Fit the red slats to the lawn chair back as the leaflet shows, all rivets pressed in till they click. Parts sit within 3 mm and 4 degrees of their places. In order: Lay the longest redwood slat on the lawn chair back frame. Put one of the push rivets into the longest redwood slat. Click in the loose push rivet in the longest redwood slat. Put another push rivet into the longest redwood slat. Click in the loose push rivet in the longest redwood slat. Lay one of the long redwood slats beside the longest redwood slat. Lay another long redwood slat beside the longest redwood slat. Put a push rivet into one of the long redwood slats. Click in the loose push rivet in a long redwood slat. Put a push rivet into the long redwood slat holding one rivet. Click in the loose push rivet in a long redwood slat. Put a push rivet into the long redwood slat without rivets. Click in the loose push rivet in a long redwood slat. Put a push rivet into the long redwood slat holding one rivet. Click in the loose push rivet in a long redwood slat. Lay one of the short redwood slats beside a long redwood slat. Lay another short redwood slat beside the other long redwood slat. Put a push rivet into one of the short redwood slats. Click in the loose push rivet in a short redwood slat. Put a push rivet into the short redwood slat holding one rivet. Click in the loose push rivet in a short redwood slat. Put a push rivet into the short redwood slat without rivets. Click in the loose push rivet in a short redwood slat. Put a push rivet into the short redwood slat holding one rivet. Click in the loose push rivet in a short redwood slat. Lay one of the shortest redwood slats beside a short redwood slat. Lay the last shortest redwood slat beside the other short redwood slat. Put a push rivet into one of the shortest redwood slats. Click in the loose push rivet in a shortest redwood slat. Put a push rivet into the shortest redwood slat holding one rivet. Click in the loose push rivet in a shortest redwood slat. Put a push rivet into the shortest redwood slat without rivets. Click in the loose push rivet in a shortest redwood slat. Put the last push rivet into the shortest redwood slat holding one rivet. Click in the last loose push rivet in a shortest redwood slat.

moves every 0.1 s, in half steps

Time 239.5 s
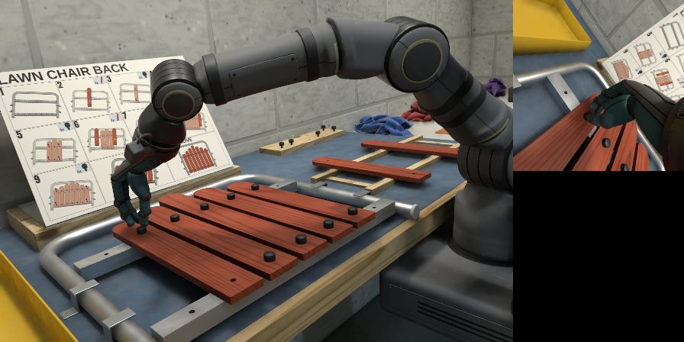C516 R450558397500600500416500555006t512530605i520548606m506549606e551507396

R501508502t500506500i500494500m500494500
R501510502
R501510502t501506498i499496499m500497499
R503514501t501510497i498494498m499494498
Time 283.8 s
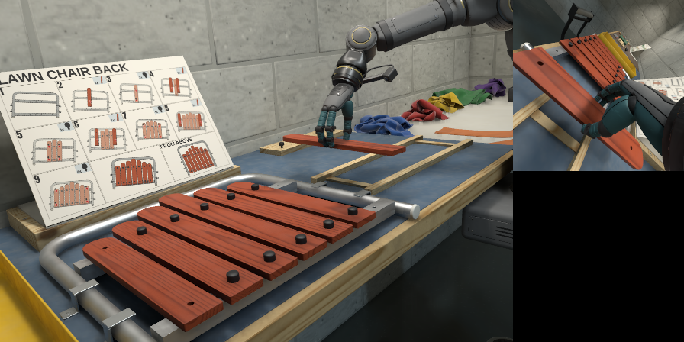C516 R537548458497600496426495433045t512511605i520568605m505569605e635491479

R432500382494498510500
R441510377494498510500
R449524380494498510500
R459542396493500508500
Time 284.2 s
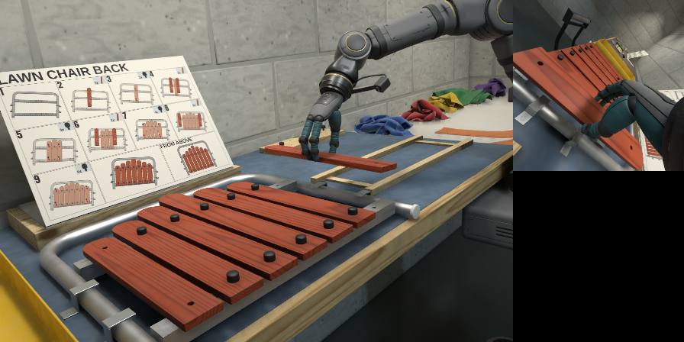C516 R527551438492599493427490432045t512511605i520568605m505569605e625495476

R470554419
R482552449495500504500
R491542473
R497526490
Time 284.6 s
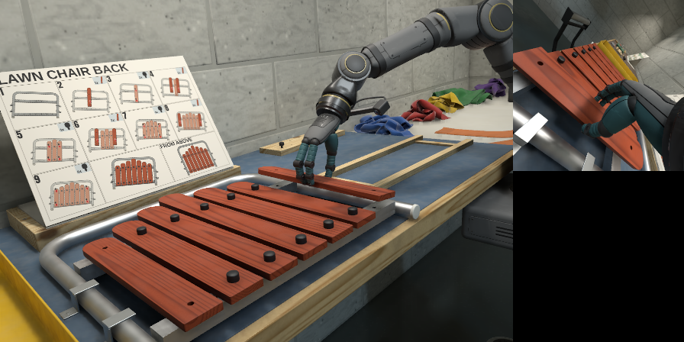C516 R524559429490599491427487433045t512511605i520568605m505569605e619499474

hold
hold
hold
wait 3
R499504503499500498500
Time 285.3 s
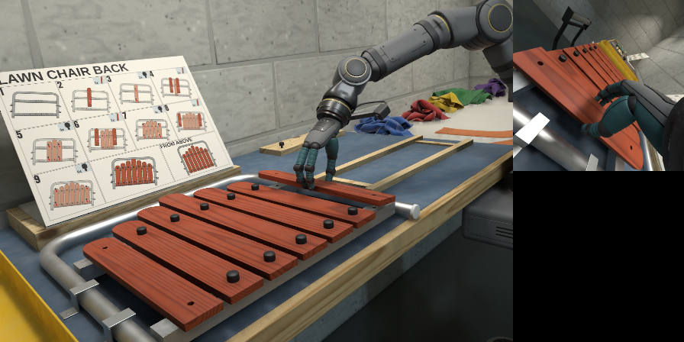C516 R524560429490599491427486433045t512511605i520568605m505569605e619499474

R500508504498498496500
R500512504
R502510504
R501508502
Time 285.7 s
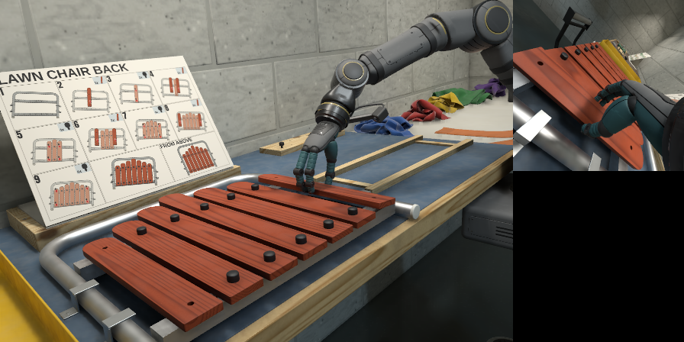C516 R524562429492599490428487432045t512511605i520568605m505569605e618500475

R501504502
hold
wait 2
Rt501507499i500497500m500497500
R501496502t500501500i500499500m500499500
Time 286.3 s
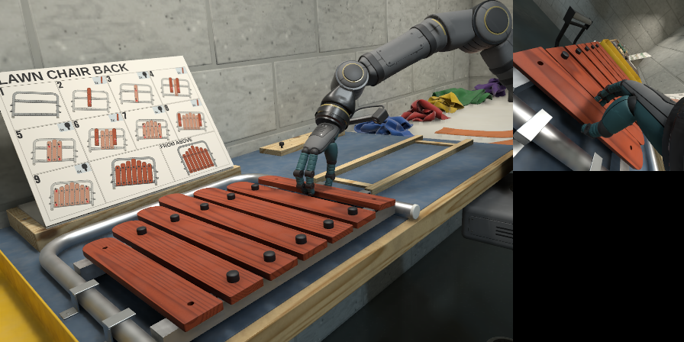C516 R523562429492599490428487432046t513510604i520569605m505569605e618500475

Rt500499500i500501500m500501500
R501492502t500499500i500502500m500502500
R501484502t500498500i500503500m500503500
R501470502t500498500i500503500m500503500
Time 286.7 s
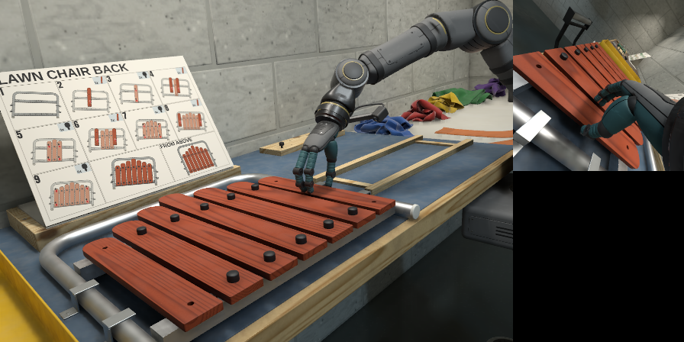C516 R523561429492599490428487432050t512508604i520571605m505571605e618500475

R500446500509500491500t500497500m500502500
R499426498519500484500
R499434498521502483500
hold
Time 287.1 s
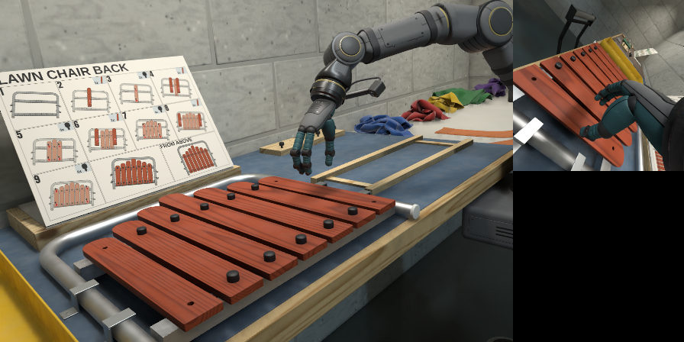C516 R523551429499600498427498432054t512506604i520573605m505573605e617500471

hold
hold
hold
R503494512500502500500t500503500i500497500m500497500
R508490525500506500500t500505500i500495500m500492500
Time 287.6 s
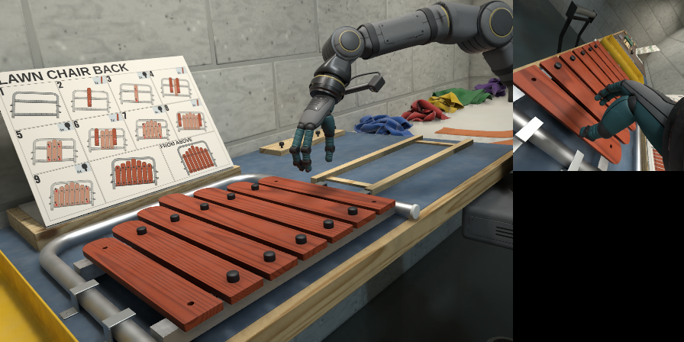C516 R524550429500600500427500432053t512506604i520572605m505572605e617501470

R516488552498514501500t500505500i500495500m500495500
R526490578498522501500t500505500i500495500m500495500
R534490608499530503500t500504500i500495500m500496500
R540494625501534502500t500504500i500495500
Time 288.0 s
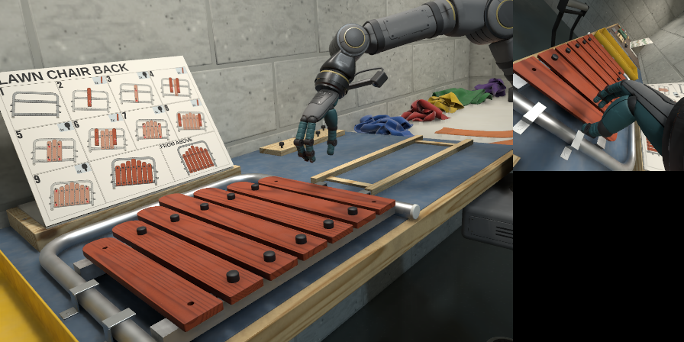C516 R527549440499600499420499440041t513512604i520566605m505565605e623496473

R542496638501538502500t500504500
R541498640501538502500m500498500
R540498643501540502500t500501500m500499500
R540498643501540502500t500503500i500498500m500498500
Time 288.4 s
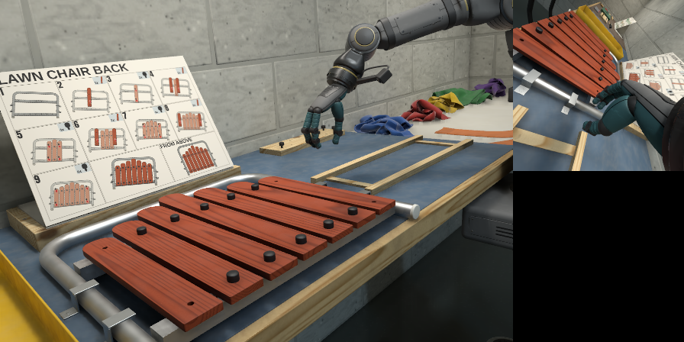C516 R533548462497600500409497458035t513515605i520563605m505562605e635490476

R538500644501540502500t500501500i501500500m501500500
R536500645501540502500i500501500
R534500644501540502500i500501500m500501500
R534500644501540502500
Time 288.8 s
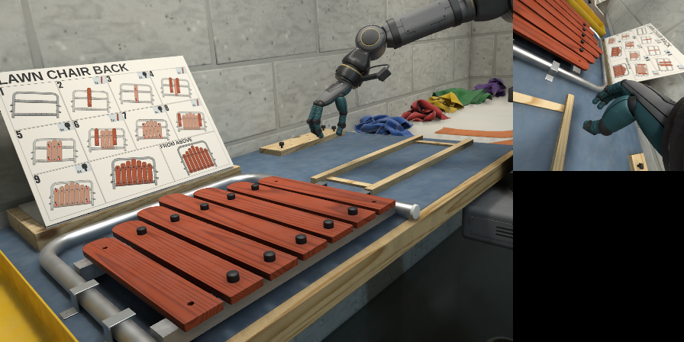C516 R539548485496600501402496480033t513516605i520563605m506562605e641488477

R532498645501540502500
R530500645501540502500
R528498646501538502500
R527500644501538502500
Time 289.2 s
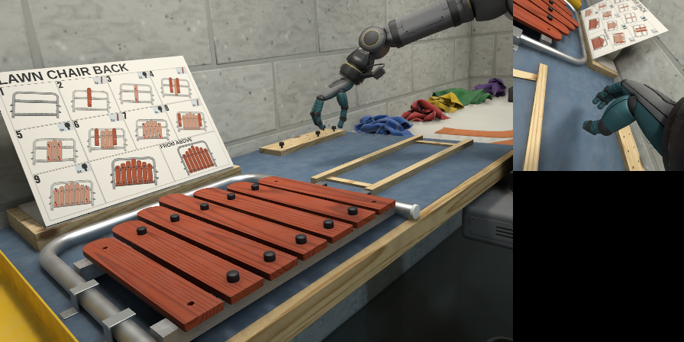C516 R544548508495600502400495502034t513516605i520563605m505563605e643488479

R525500645501540502500
R524500646501540502500
R521500645501540502500
R521500645502540504500
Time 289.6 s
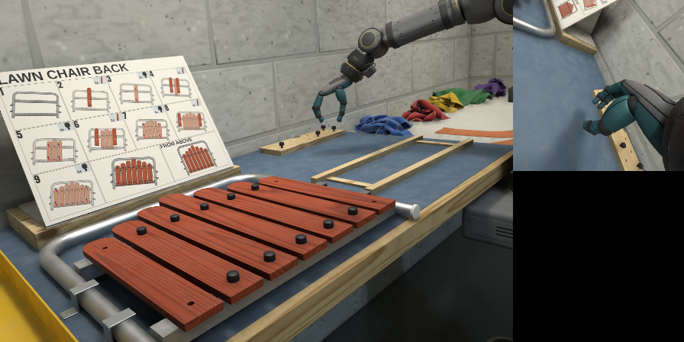C516 R548548532495600503403494524034t513516605i520563605m505563605e640490484

R521500645502540504500e464520535
R519500646502540504500
R516500645502540504500
R515500646501540502500
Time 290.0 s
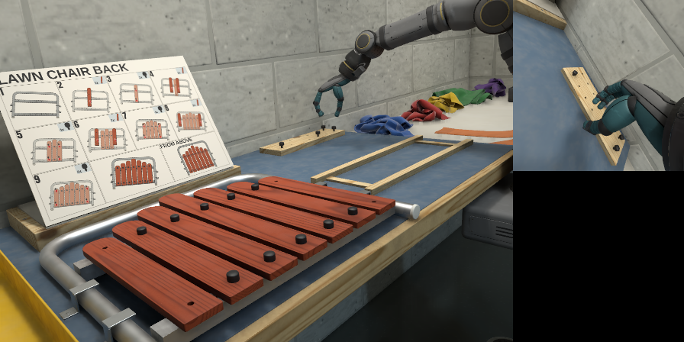C516 R550548555494600504411493545034t513516605i520563605m505563605e634494490

R515500646502540504500
R512502645502540504500
R511510643502540504500
R507520639502538504500
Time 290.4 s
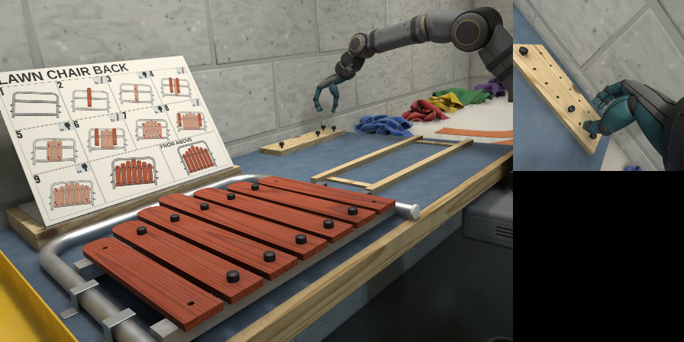C516 R552549576494600506421491561034t513516605i520563605m505563605e626502500

R507540621501532502500
R505554598501526502500
R503556563501516502500
R501546535501510502500
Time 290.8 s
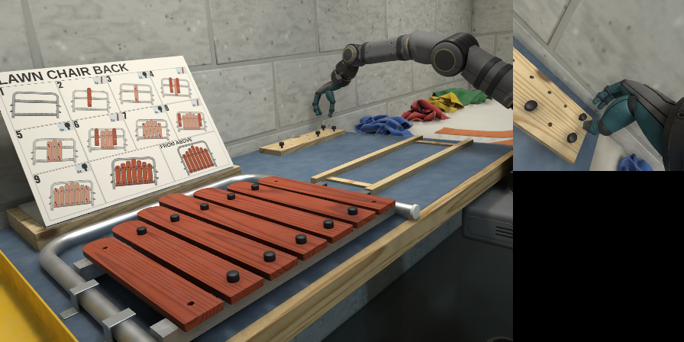C516 R554556596494600507434491575034t513516605i520563605m505563605e621515511

R500528513
hold
hold
hold
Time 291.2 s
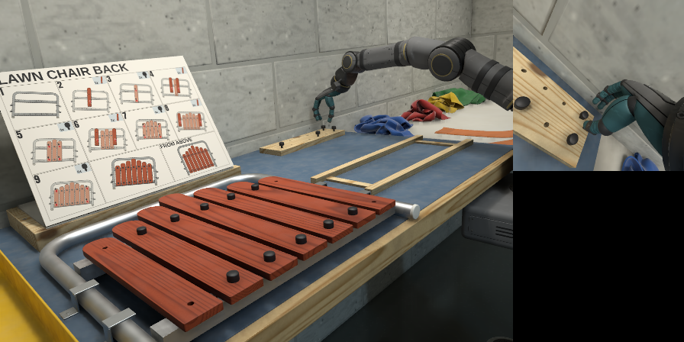C516 R553560598494600507436491576034t513516605i520563605m505563605e620517512

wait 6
R502500499
hold
hold
hold
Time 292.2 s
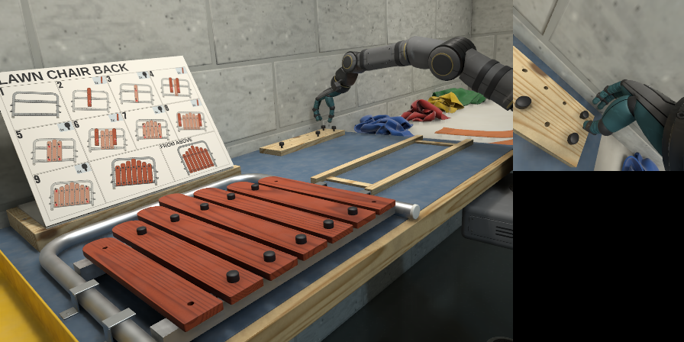C516 R553560597494600507436490576034t513516605i520563605m505563605e620516512

R497510499503500501500t500503500i500497500m500497500
R495520498t500508500i500492500m500492500
R495530498t500512500i500488500m500488500
R496530500t500507500i500493500m500494500
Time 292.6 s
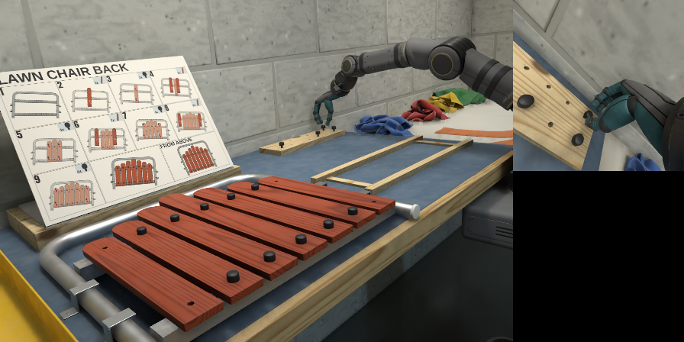C516 R553563597493599508436489576017t513525605i520554605m505554605e620516511

R498526501t500505499i500498499m500498499
R499516503t500501500i500498500m500498500
Ri500499500m500499500
Rt500504499i500497500m500497500
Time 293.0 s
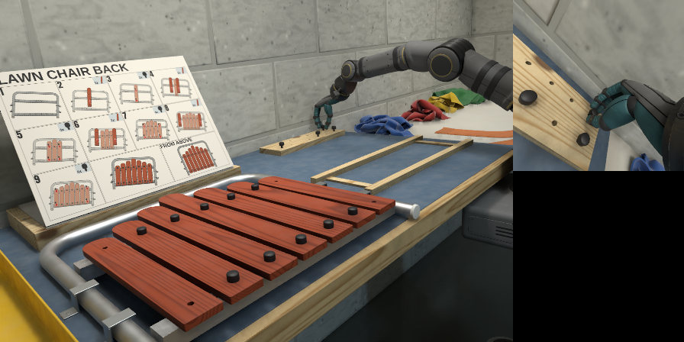C516 R552566597493599508436489576013t513527604i520552605m505552605e619517511

Rt500501500
Rt500502500i500499500m500499500
Rt500505499i499498500m500498499
Rt501510497i499496499m500496498
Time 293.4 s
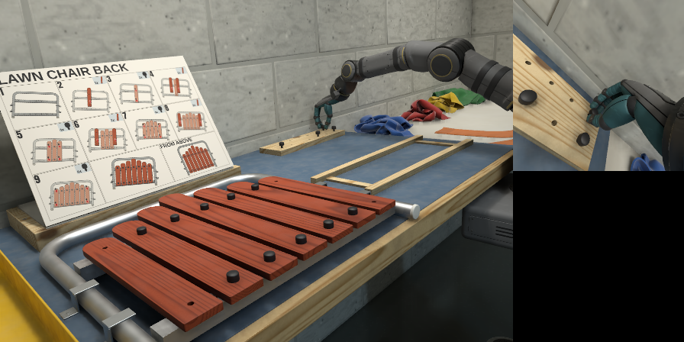C516 R552566597493599508436489576010t513528604i520551605m505551605e619517511

hold
R500498500t501510497i499495498m500495498
R500488500
R500474500
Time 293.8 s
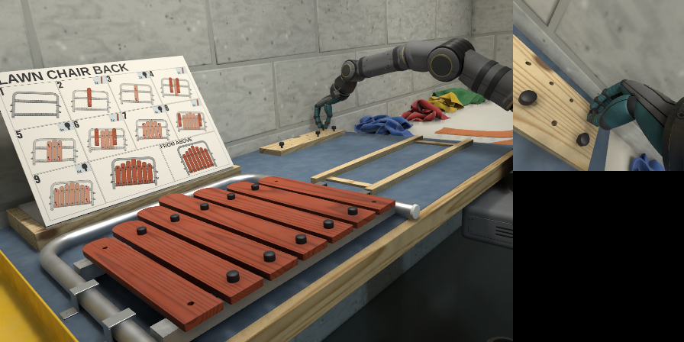C516 R552565597493599508436489576008t513529604i520550605m505550605e619517511

R500456500
R503446501
R503456501
hold
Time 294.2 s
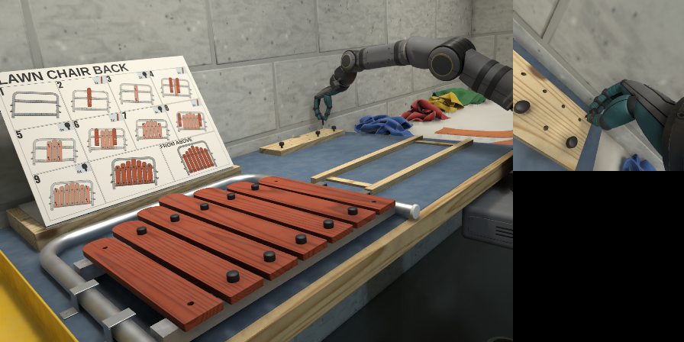C516 R553558597493599509436489576008t513529604i520550605m505550605e620517512

R500490500
hold
hold
R500488496
R499476489
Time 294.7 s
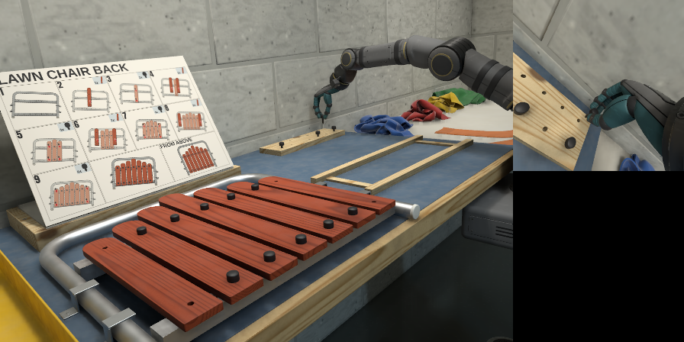C516 R552557597493599508436489576008t513529604i520550605m505550605e620517512

R494460465
R489452436
R484458401
R480468376
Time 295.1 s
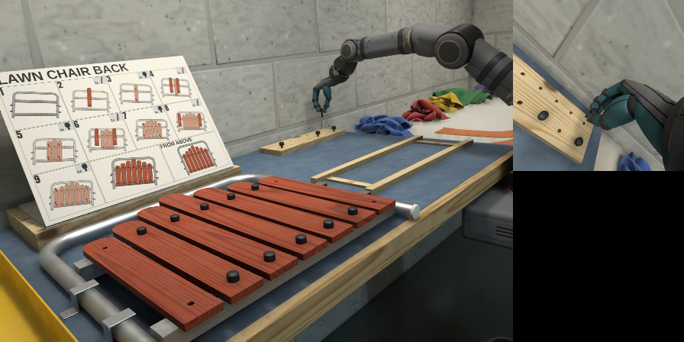C516 R550550587493599509436489576008t513529604i520550605m505550605e621509505

R479482359
R480492352500498500500
R482496351
R482500351497496499500
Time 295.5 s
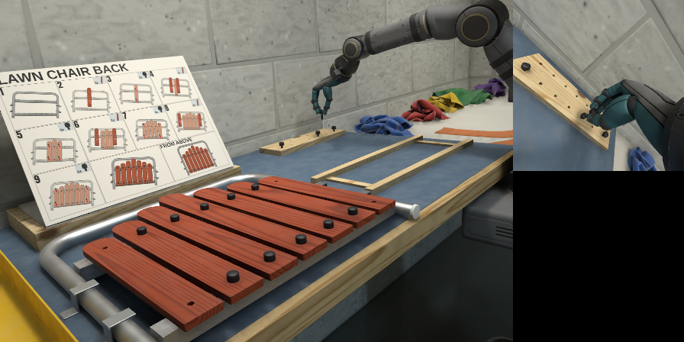C516 R547548566493599509436488576008t513529604i520550605m505550605e625498488

R483500353497496499500
R483500353497496499500
R484498352499496498500
R486498351499494498500
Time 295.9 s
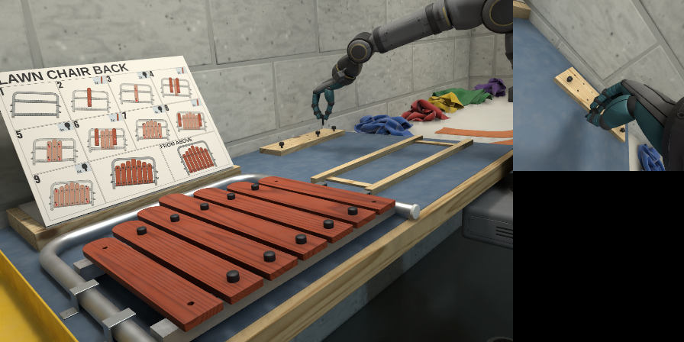C516 R544548542492599508434489574008t513529604i520550605m505550605e631492477

R488500350
R489500352500494500500t500510497i500496499
R489500352500494500500
R492498353498494501500
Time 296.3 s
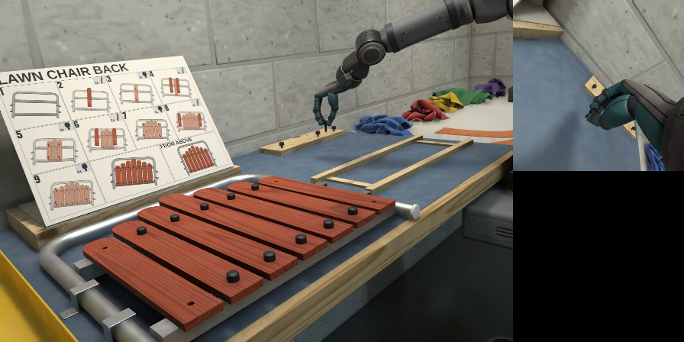C516 R542548514492599509431488572008t513530604i520550605m505551605e638489471

R492500353497494499500
R493500352497492499500
R495500351499492498500
R495500351500490500500
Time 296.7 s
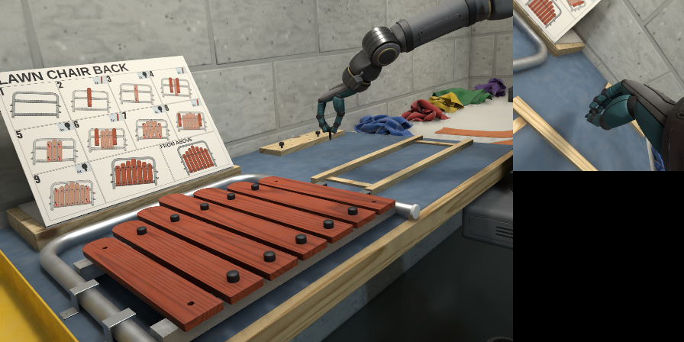C516 R541549490492599508428489569008t513530604i520550605m505551605e642488468

R497498351500490500500
R498498352500490500500
R500498352500490500500e493506461
R502500352499490498500
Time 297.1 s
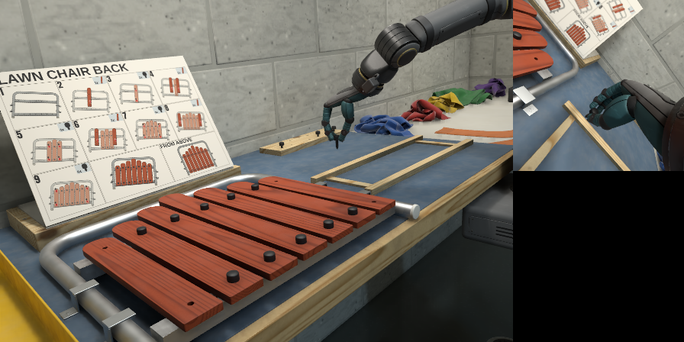C516 R540548466492599508425489565008t513530604i520550605m505551605e642489464

R502500352497490499500
R505500353497490499500
R505500353498488501500
R507500353500488500500
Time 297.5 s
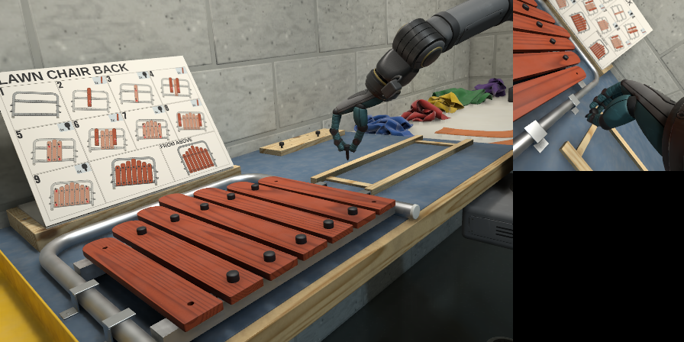C516 R541548441491599507421489560008t513530604i520550605m505551605e639491456

R507502353500486500500
R508504354500486500500
R508512365498488501500
R508518383498490501500
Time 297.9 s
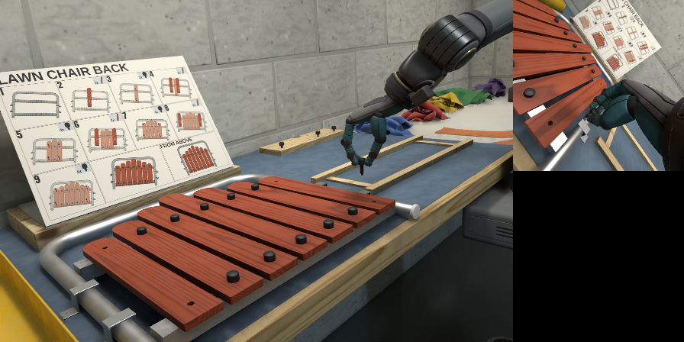C516 R542550418491599506417489555008t513530604i520550605m505551605e635495447

R508524416498492501500
R506524448
R502518477
R501510493
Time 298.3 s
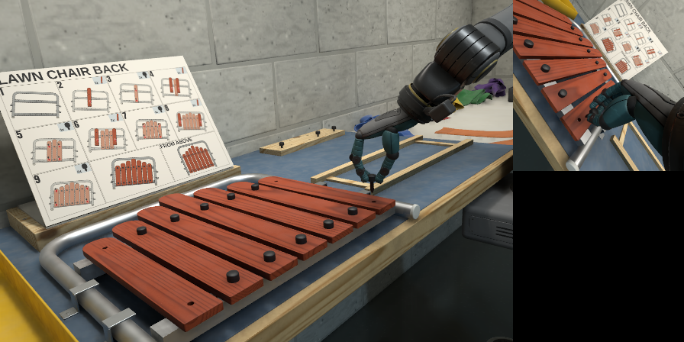C516 R543553409491599506415489552008t513530604i520550605m505551605e633498442

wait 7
R500498504
hold
hold
R499500503
R501504502499498498500
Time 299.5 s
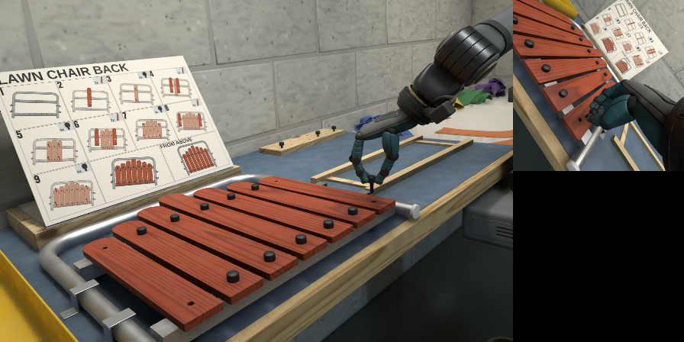C516 R543554409491599506415489552008t513530604i520550605m505551605e633498442

R503508501
R503512501
R503512501
R501514502
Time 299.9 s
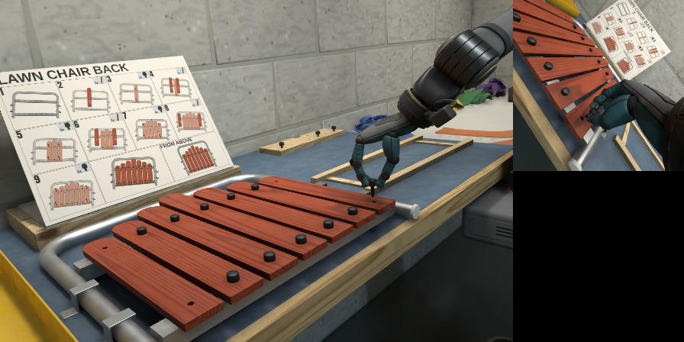C516 R543555408491599505415490551008t513530604i520550605m505551605e633498442

R501514502
R500514500
R500514500
R500514500
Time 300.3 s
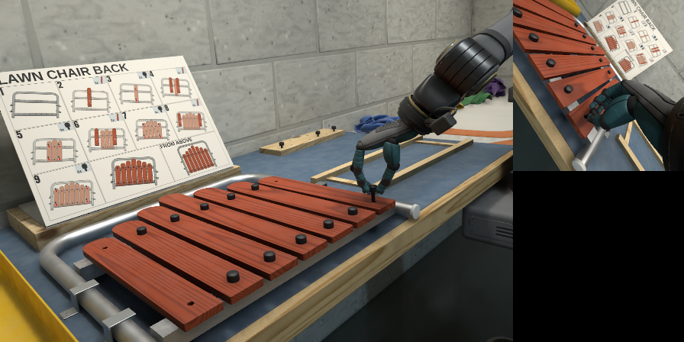C516 R543558408491599505415490551008t513530604i520550605m505551605e633499441

R499514503
R499514503
R499512503
hold
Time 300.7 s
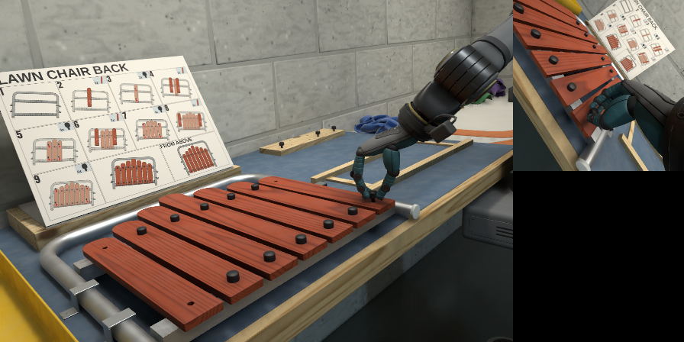C516 R543560408491599505415490551008t513530604i520550605m505551605e633499441

hold
hold
hold
R500496504t501505498i499498499m500498499
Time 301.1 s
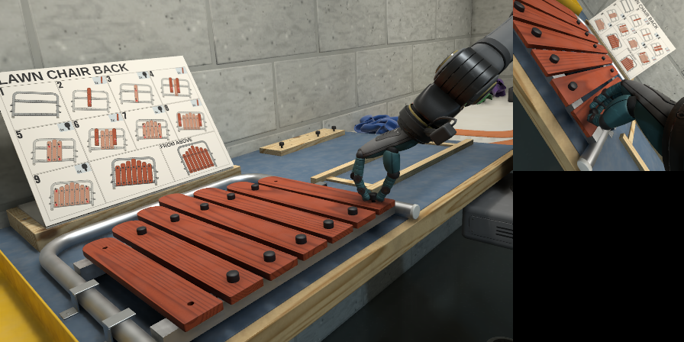C516 R543561408491599505415490551008t513530604i520550605m505551605e632499440

Rt500501500i500499500m500499500
Rt500499500i500501500m500501500
R501494502t500499500i500502500m500502500
R499484503496500491500t500498500i500503500m500503500
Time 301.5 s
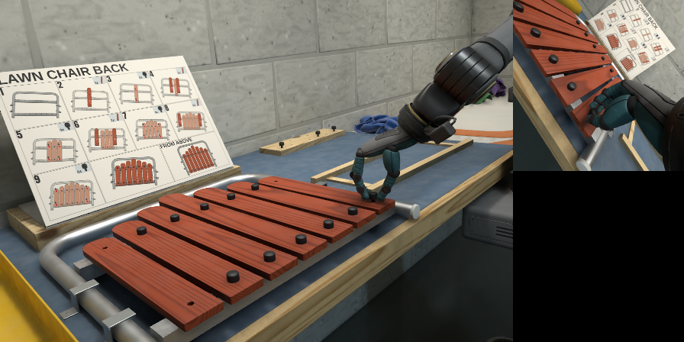C516 R543560408491599505415490551011t513528604i520551605m505552605e633499441

R497476504490500483500t500498500i500503500m500503500
R495478504489500481500t500497500
Ri500502500m500501500
Rt500498500
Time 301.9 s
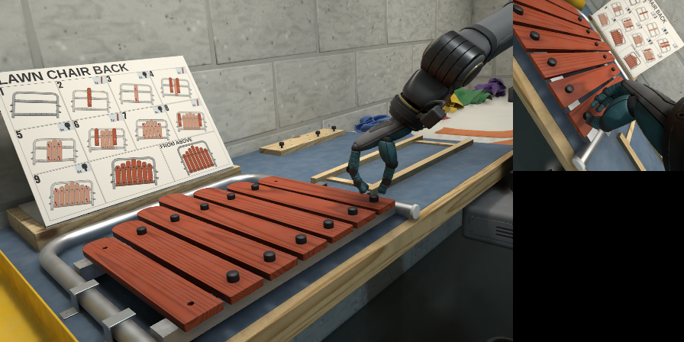C516 R543557408500600500414500552017t513525604i520554605m505555605e630500442

hold
Rt500499500
hold
R500500504t500505500i500495500m500495500
Rt500505500
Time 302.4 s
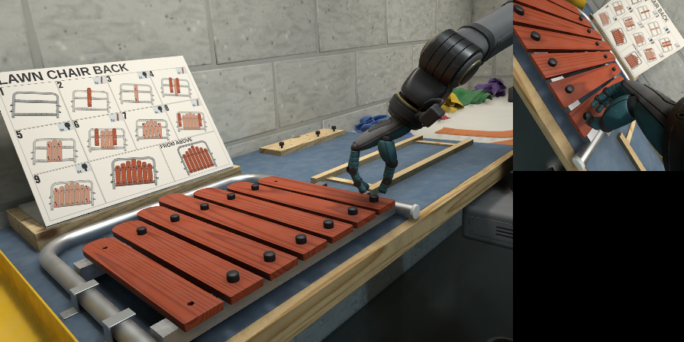C516 R543557408500600500414500552014t513526604i520553605m505553605e630500442

R500502504m500495500
R501504502t500504500i500495500m500495500
R501506502t500504500i500495500m500495500
R501508502t500504500i500495500m500495500
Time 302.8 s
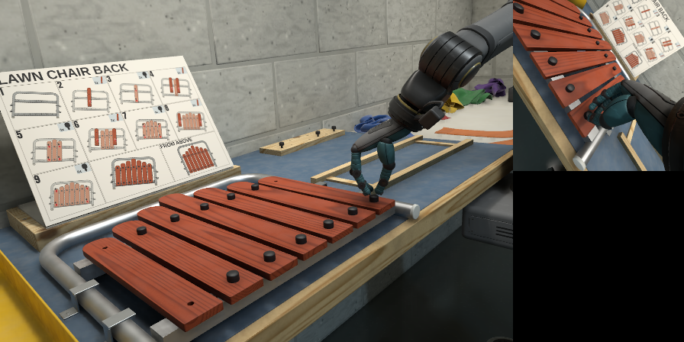C516 R543558408500600500414500552005t513530604i521548605m505547605e630500442

R499508503t500504500i499494500m500495500
R499510503t500504500m500496500
R501512502m500499500
R501516502500500500500t500506498i499497499m500497499
